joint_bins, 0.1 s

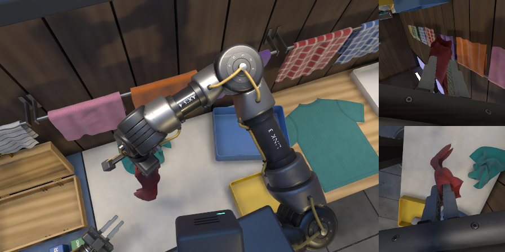R joints 118 -2 -94 108 -69 28 93, 376 48 467, -8 8 -99, 93 38 -5, 6. L joints -21 23 14 101 -71 27 160, 316 211 189, 42 -91 1, 83 39 39, 19. Torso joints 880. Camera 111 17 1284, 38 -17 -91, -39 -92 0

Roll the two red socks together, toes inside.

128 128 128 128 128 128 128 16 128 128 128 128 128 128 128 43 128
